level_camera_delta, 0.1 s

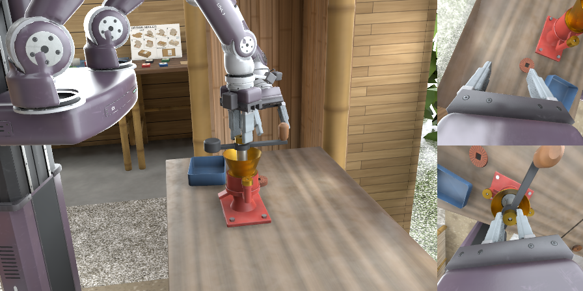R 40 349 1007, 0 100 0, 67 0 -74, 29. L 144 408 1233, 19 82 -54, -95 1 -31, 76. Base. Camera 552, -2 35 94, 100 5 0

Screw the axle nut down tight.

R500500500500501500489 L500500500
